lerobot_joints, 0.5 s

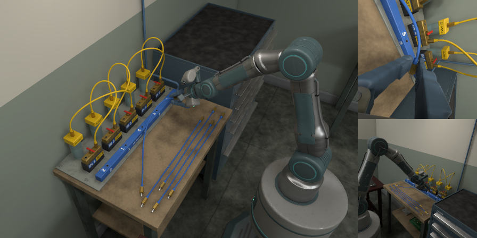R joints 10 17 121 12 -8 107, 652 -113 125, 76 -16 -63, 45 -57 69, 12. Torso joints 27. Base. Camera 175 866 1051, 30 -65 -70, -90 -44 3
{"j1.pos": 9.6, "j2.pos": 16.5, "j3.pos": 120.7, "j4.pos": 12.5, "j5.pos": -8.4, "j6.pos": 106.5, "grip.pos": 14, "t1.pos": 27.0, "forward.pos": 0.0, "left.pos": 0.0, "turn_left.pos": 0.0}

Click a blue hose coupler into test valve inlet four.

{"j1.pos": -0.5, "j2.pos": 22.9, "j3.pos": 123.8, "j4.pos": 24.2, "j5.pos": -41.5, "j6.pos": 137.4, "grip.pos": 7, "t1.pos": 27.0, "forward.pos": 0.0, "left.pos": 0.1, "turn_left.pos": 0.0}
